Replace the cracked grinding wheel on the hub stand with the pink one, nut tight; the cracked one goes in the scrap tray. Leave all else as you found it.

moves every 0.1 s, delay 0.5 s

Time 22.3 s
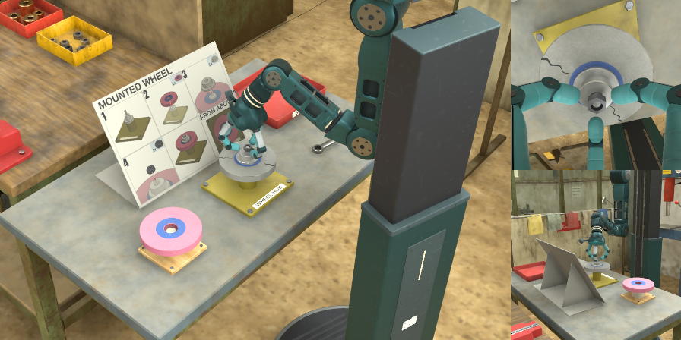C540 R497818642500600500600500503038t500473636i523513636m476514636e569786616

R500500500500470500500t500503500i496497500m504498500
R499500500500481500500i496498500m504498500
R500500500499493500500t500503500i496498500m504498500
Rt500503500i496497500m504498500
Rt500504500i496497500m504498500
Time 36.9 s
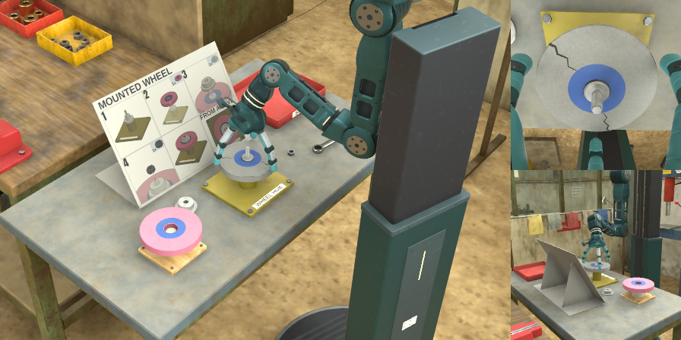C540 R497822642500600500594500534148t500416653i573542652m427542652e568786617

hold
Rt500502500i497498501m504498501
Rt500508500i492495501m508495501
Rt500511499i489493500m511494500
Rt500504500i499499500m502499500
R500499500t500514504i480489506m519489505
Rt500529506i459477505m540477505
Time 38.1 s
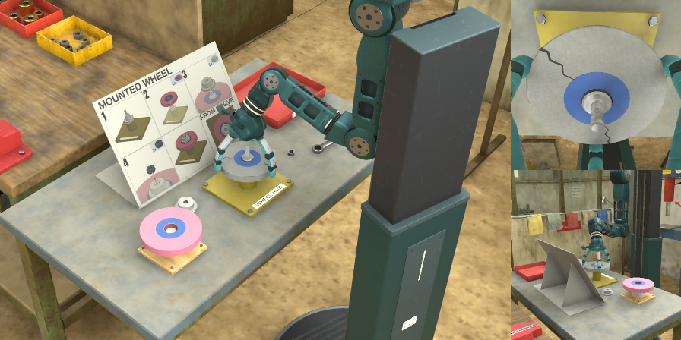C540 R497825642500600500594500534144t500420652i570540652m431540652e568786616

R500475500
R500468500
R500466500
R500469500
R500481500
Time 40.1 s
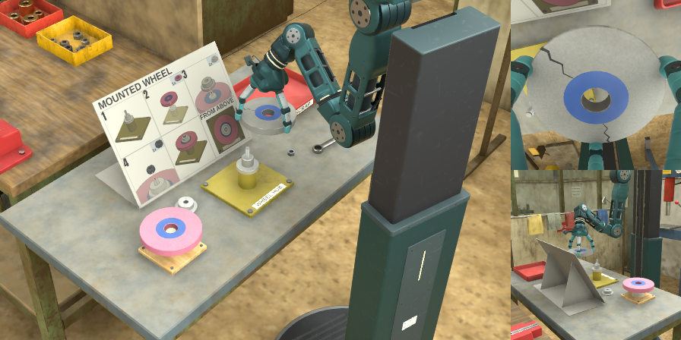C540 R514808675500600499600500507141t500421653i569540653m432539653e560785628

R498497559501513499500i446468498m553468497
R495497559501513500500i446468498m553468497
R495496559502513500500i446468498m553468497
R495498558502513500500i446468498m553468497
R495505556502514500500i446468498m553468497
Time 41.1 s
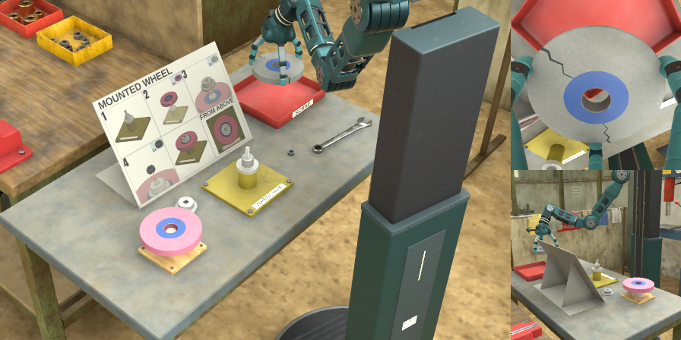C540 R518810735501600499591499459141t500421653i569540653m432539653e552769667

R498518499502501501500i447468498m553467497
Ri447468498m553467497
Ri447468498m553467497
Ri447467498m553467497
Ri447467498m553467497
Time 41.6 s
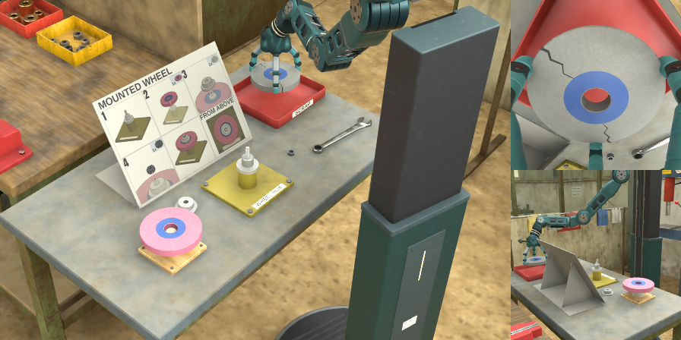C540 R518830745501600499586499449141t500421653i569540653m432539653e550763674

Ri447467498m553467497
Ri447467498m553467497
R499497499i447467498m553467497
Ri447467498m553467497
Ri447467498m553467497
Ri447467498m553467497
Ri447467498m553467497
R502502500i447467498m553467497
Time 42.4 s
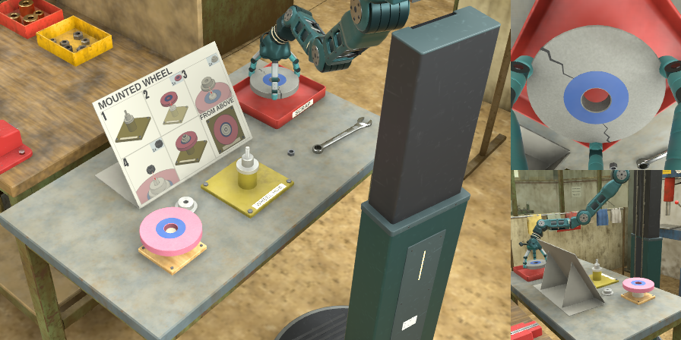C540 R517832745500600500586500448141t500421653i569540653m432539653e550763673

R504512500i447467498m553467497
R504520500i447467498m553467497
R502523500i447467498m553467497
R501519500i447467498m553467497
R500513500i447467498m553467497
R500506499500500500500i447467498m553466497
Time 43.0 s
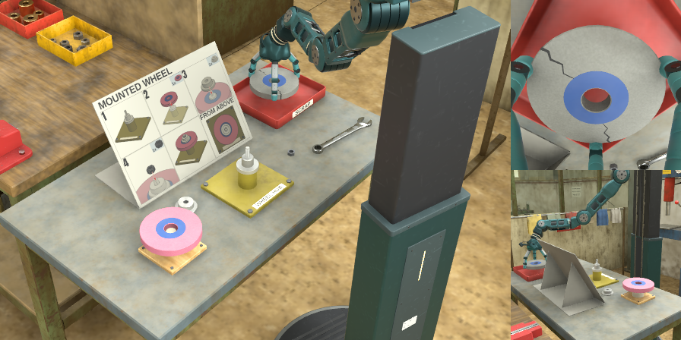C540 R518835745500600500586500448141t500421653i569540653m432539653e550763674

Ri447467498m553466497
Ri447467498m552466497
Ri447467498m552466497
Ri447467498m552466497
R500502500t500522504i473483504m527483504
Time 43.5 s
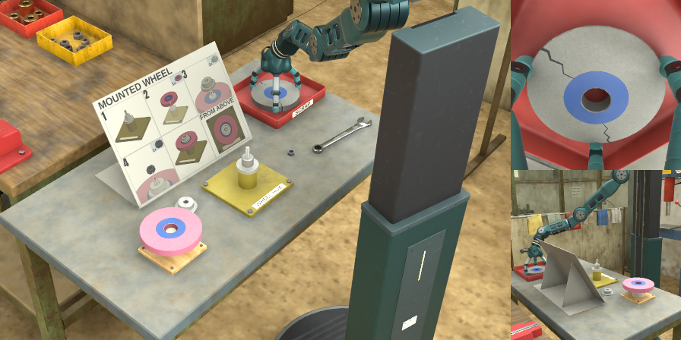C540 R518844746500600500586500448141t500421653i569540653m432539653e549758679

R500501500t500499500i500500501m500500501
R500500499i501500500m499500500
Rt500499500i501501500m499501500
R500498500t500499500i501500500m499500500
R500495500t500498501m499501501
R500490500i500500501
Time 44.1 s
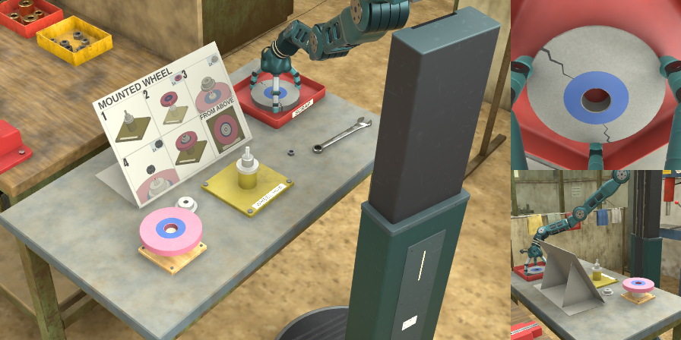C540 R518844745500600500586500448142t500420653i569540653m432539653e549757680

R500485499t500499500
R500479500503500501500i501500500
R500473499507499504500m499500500
R500469497511498506500m499501499
R499465490514498508500
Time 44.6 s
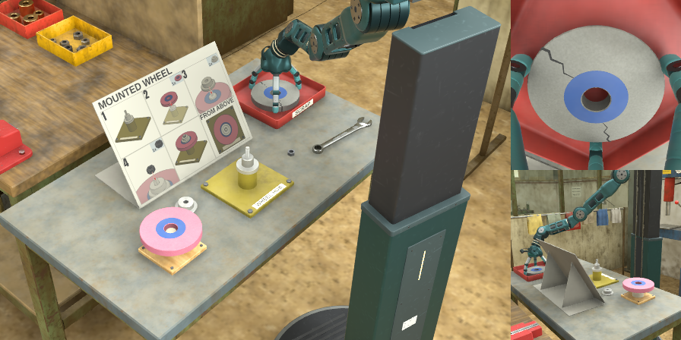C540 R518843746500600500586500448148t500416653i572541652m428541653e550759677

R497463483516498509500
R495461478516498510500
R492457469517497510500
R488453459519497511500
R486452452521497512500
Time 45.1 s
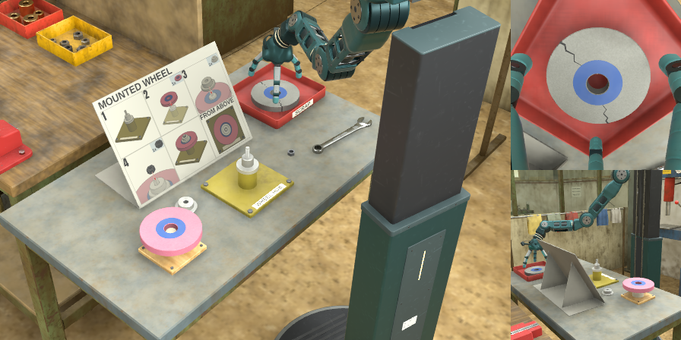C540 R518829745494599512586511451148t500416653i572542653m428542653e554772663

R484453449522497513500
R480458447523497513500
R475464446522495513500
R470472446515490510500
R465479447507485506500
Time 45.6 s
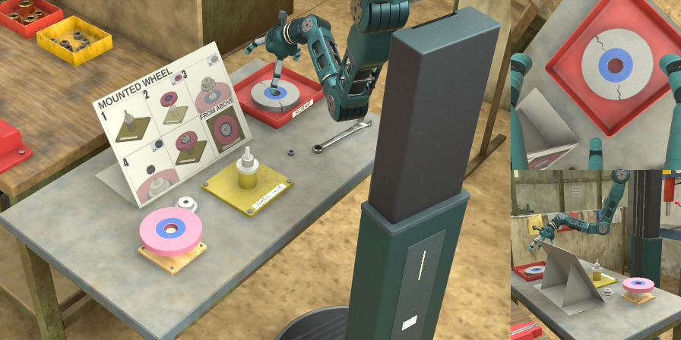C540 R513806730475587542583542463148t500416653i573542653m427542652e561784635

R459488448502481502500
R456495449500480501500
R454499449500480501500
R455500447500480501500
R458500444500480500500
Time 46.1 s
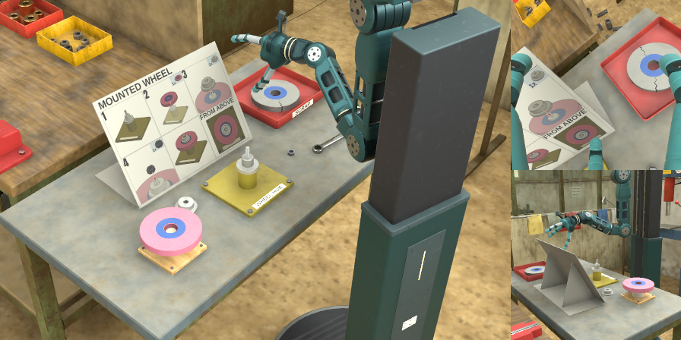C540 R501786702453562563574566491148t500416653i573542653m427542652e571785609

R462500441499479500500
R467501439499479501500
R472501437499479501500
R477502435499480500500
R480503433499480500500
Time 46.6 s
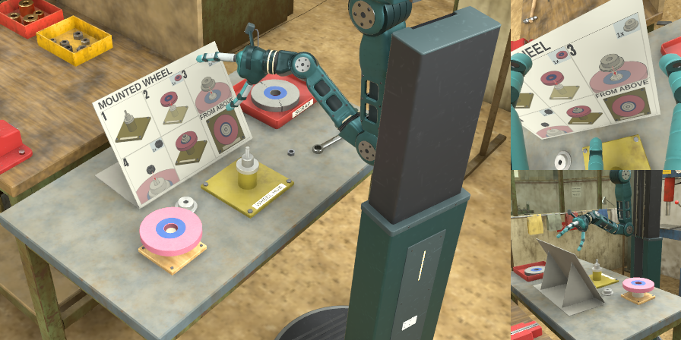C540 R478784673434561544572567517148t500416653i573542653m427542652e575785610

R482508433499480499500
R483513435499480497500
R484518442500484486500
R485520449501489475500
R485525452501493469500
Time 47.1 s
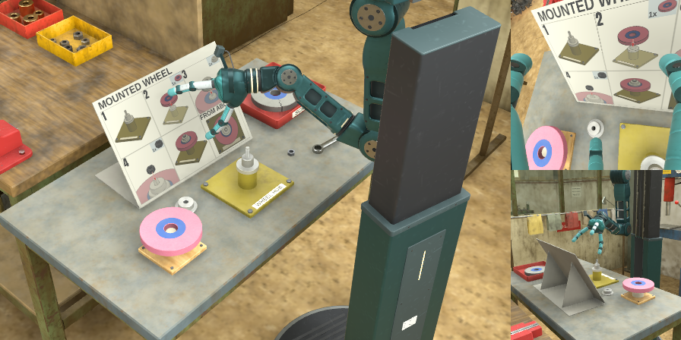C540 R464784640423561518562567541148t500416653i573542653m427542652e576785614

R484532450502494467500
R484538449502493466500
R485540449502493466500
R489539459502494470500
R494534474501495477500
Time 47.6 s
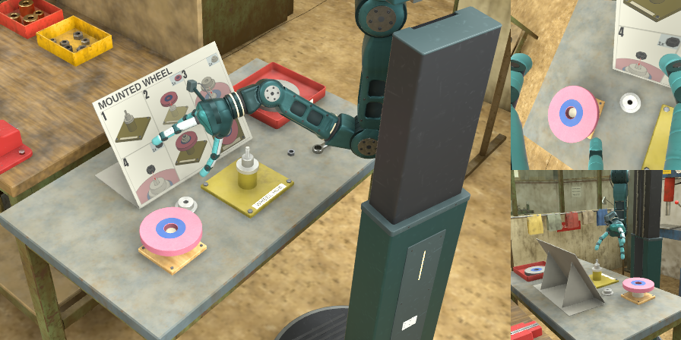C540 R457793609438578499564551558148t500416653i573542653m427542652e560786617

R498525488500497485500
R499512496
hold
hold
hold
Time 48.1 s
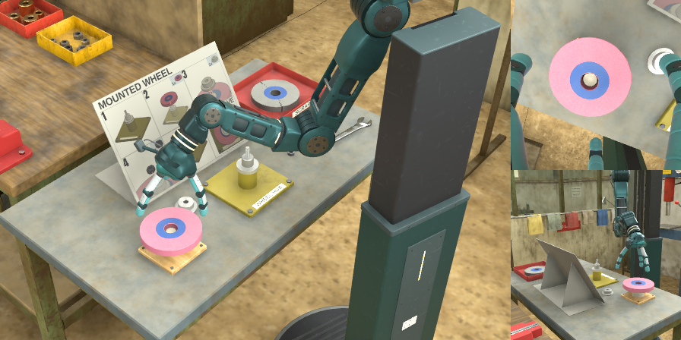C540 R451814584491600500574506567148t500416653i573542653m427542652e529777609

hold
hold
R500501501
R500501501
hold
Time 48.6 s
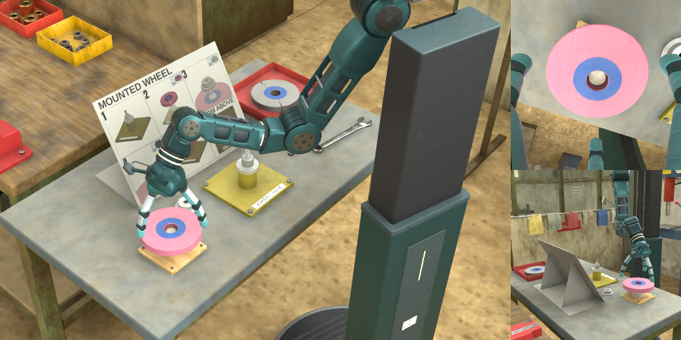C540 R451818582500600500573500568148t500416653i573542653m427542652e527776608

hold
R501512500
R501523501
R502525501
R501520500
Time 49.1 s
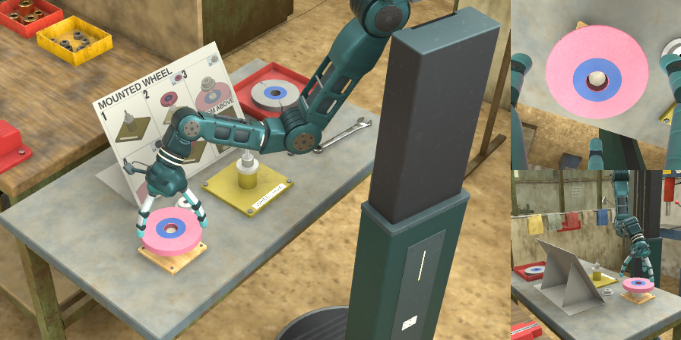C540 R451819583500600500573500568148t500416653i573542653m427542652e527776609

R501515500
R500511500
R500506500
hold
R500500500
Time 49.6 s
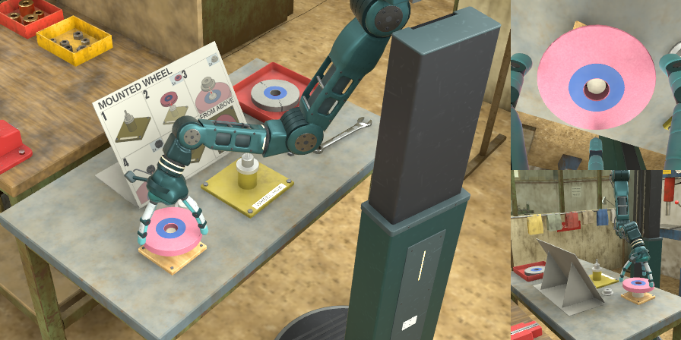C540 R451827583500600500573500568148t500416653i573542653m427542652e528777609

hold
hold
hold
hold
R501499500
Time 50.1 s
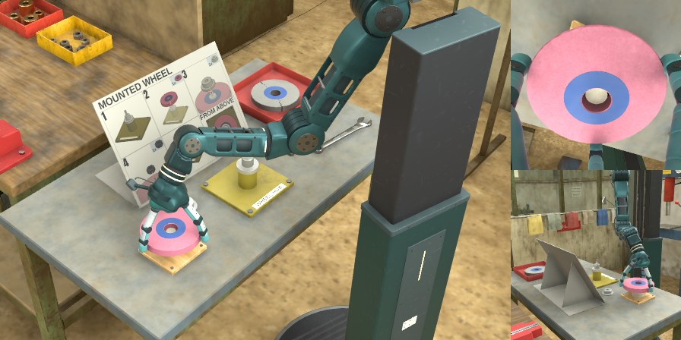C540 R451831583500600500573500568148t500416653i573542652m427542652e529777609

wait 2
R500500500
hold
Rt500506500i495497500m505497500
Rt500511500i490494500m510494500
Ri499500500m510494500
Rt500506502i491495503m507496502
Rt500521505i470483506m527484505
Rt500537505i449470502m547473502
R500498500t500543503i443467498m555469498
R500495500t500543502
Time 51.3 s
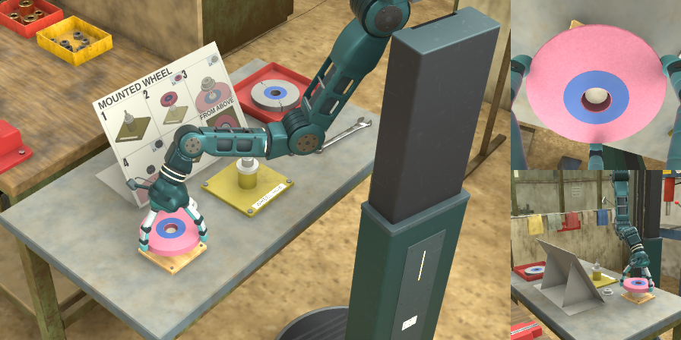C540 R452831583500600500573500568145t500419651i571541651m431540652e529777609

R500490500i445468497
R500484500
R500478500
R500470500
R500472500
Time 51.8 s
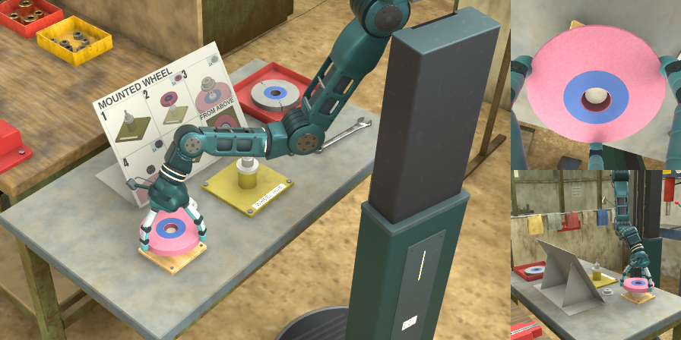C540 R452831583501600500573500568141t500420653i569540653m433539653e529777609

hold
R501496500
hold
hold
R501481501
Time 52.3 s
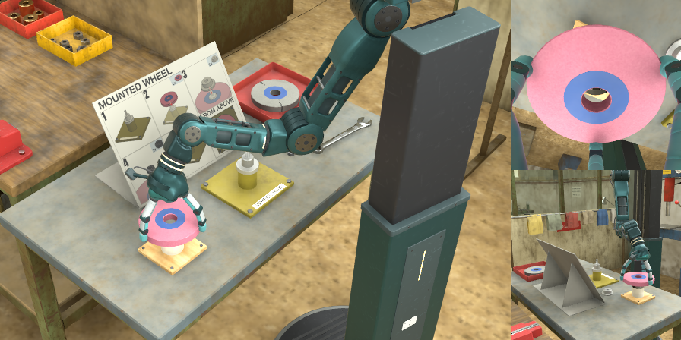C540 R451820583500600500573500568141t500420653i569540653m433539653e528776609

R504466505
R515463519500502501500
R528474535500504500500
R537486545500504499500
R539493548500504499500
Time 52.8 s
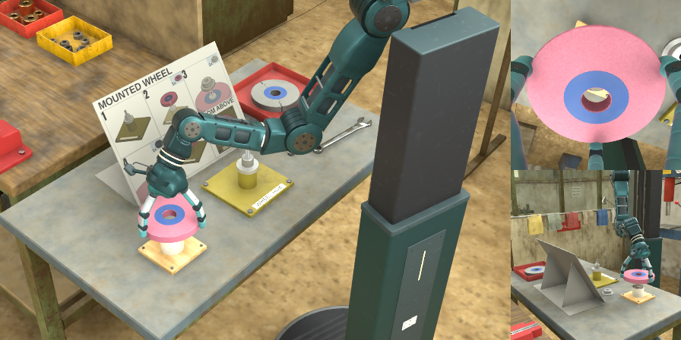C540 R452815583500600500573500568141t500420653i569540653m433539653e527776609

R539497549500504499500
R538498549501504500500
R539499548501504500500
R539499548501504499500
R539499549500504499500
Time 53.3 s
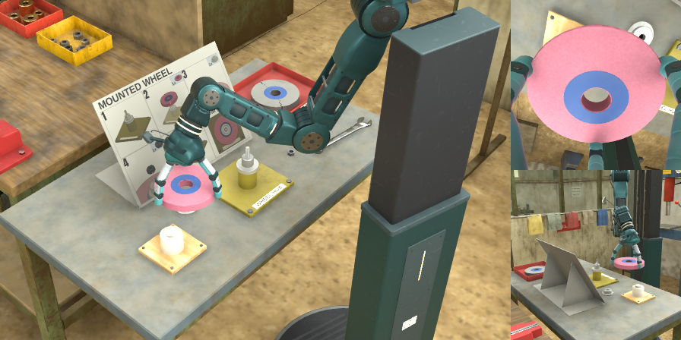C540 R465806601500600500577500564141t500420653i569540653m433539653e537781616

R539500548500504499500
R536507545501504499500
R531516538501504499500
R520523523
R508524509
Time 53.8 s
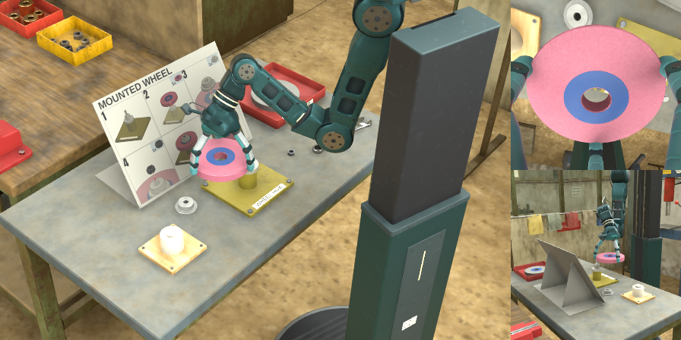C540 R485806626500600500582501558141t500420653i569540653m433539653e553785621

R501516501501501500500
R500505500
hold
hold
hold
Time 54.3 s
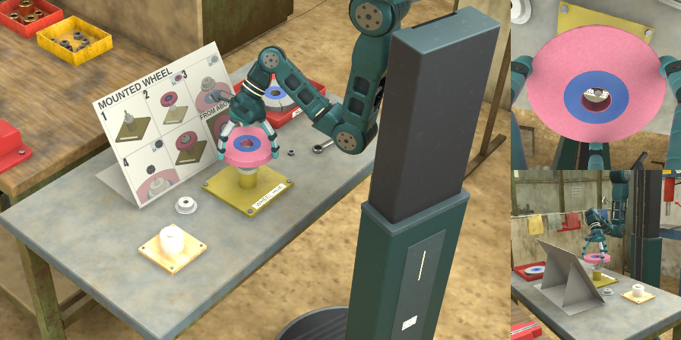C540 R497815642500600499584500554141t500420653i569540653m433539653e562786620

R500504500
R500510499
R501511499
R501507500
R500506500i446468497m554468496
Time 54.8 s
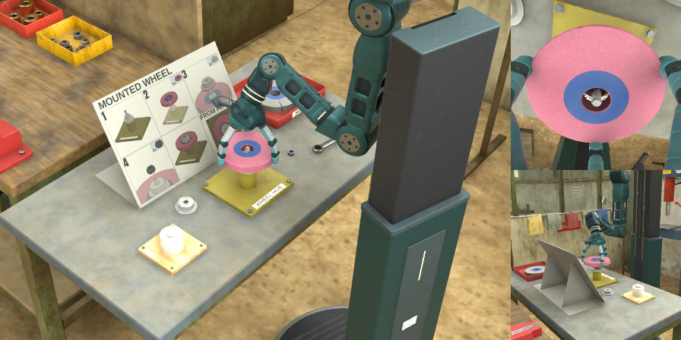C540 R497817643500600500585500553141t500420653i569540653m433539653e563786619

R500505500
R500505499
R500505500
hold
Ri446468497
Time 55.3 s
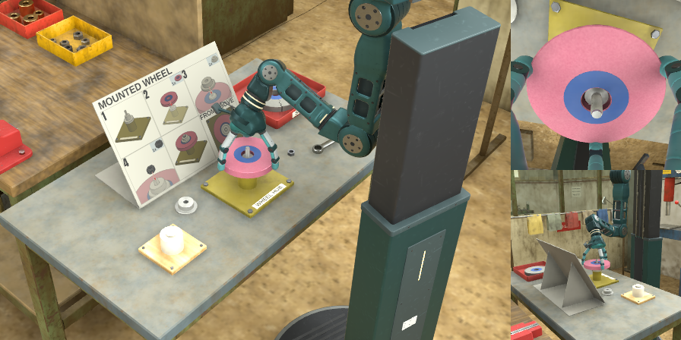C540 R497823642500600500585500553141t500421653i569540653m433539653e565786618

Ri446468497
Ri446468497m554468496
R500501499t500532503i459475502m542475501
R500500499t500511503i486492504m514492504
Rt500499500i501500500m499500500
R500499500t500499500
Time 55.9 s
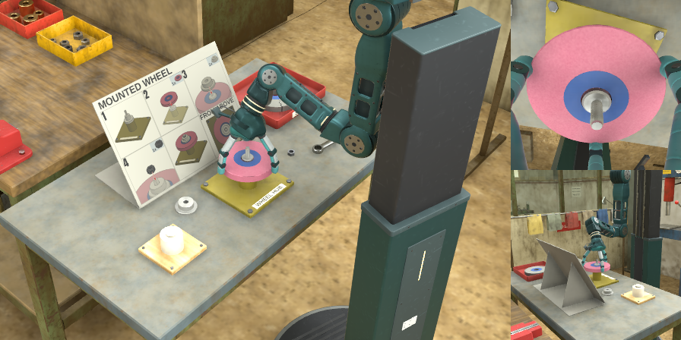C540 R497825642500600500585500553141t500420653i569540653m433539653e566786618

R500497500t500499500i501501500m499501500
R500494500t500499501i501501501m499501501
R501491499t500498501m498501501
R501486500t500498500
R500482500
R499487500m499500500
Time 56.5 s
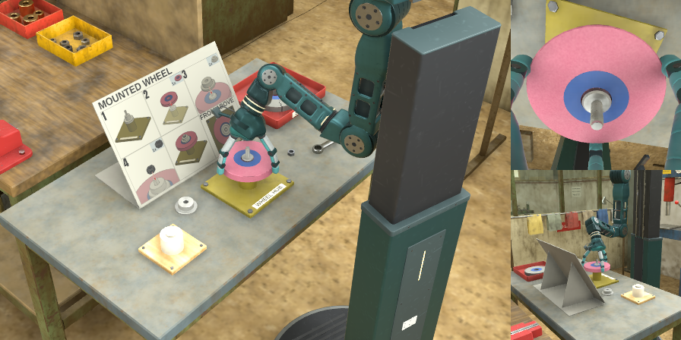C540 R497825643500600500585500553147t500418652i571541652m430540652e566786618

R500495500
hold
hold
R496486498t500503500i498499500m502499500
R490475495t500509500i493496500m507496500
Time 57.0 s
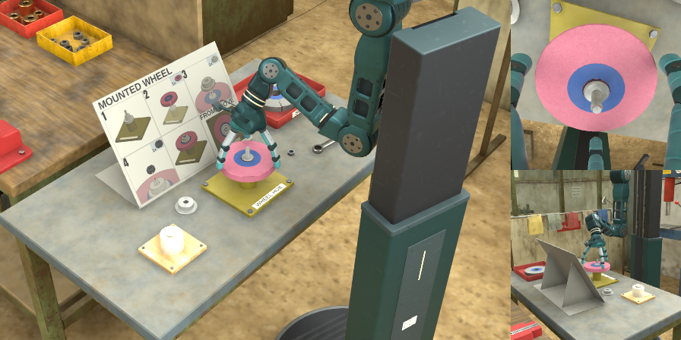C540 R497818642500600500585500553148t500415653i572542653m428542653e564786619

R474477488t500512500i491495499m510494499
R459487480t500511500i492495499m509495499
R451494476t500508499i492495499m508495499
R449498475t500505500i490494500m510494500
R449501475t500504500i490494500m510494500
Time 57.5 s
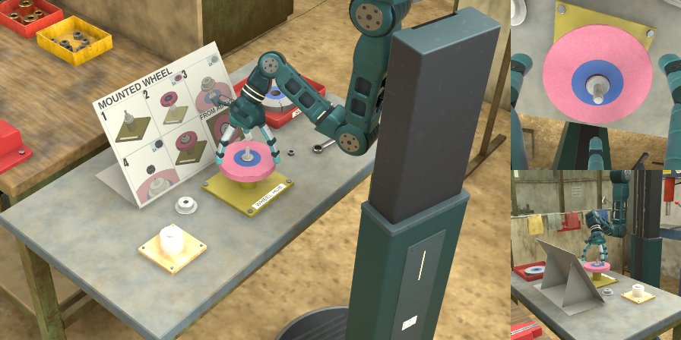C540 R495813641500600500585500553145t500419653i570540653m430541653e561786621

R451505475t500506500i490494500m510494500
R457517479t500507500i490494500m510494500
R466532483t500508500i490494500m510494500
R480545491t500508500i490494500m510494500
R493551497t500509500i490494496m510494496
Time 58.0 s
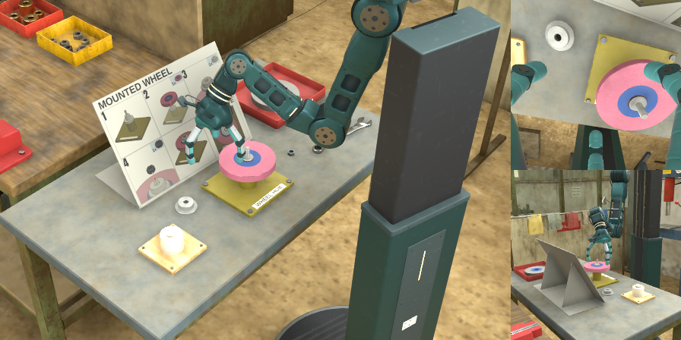C540 R471809629501600500585499553113t500432653i555532653m445532653e542782624

R500547500t500509500i490494492m510494492
R502537501t500508500i490494488m510494488
R502522501t500510498i495497493m504497493
Rt500512492i496498493m504498493
Rt500512489i497498495m503498495
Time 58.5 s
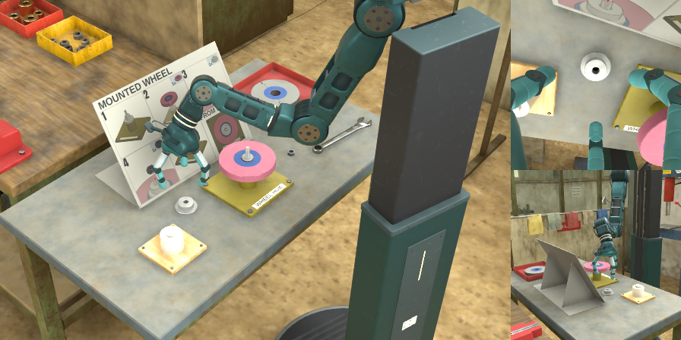C540 R456827621501600500585499553083t500444653i540523652m460523652e535780622

Rt500511487
Rt500511495i492496496m508496496
Rt500499501i500500499m500500499
R500502500t500499499
R501512500t500498497
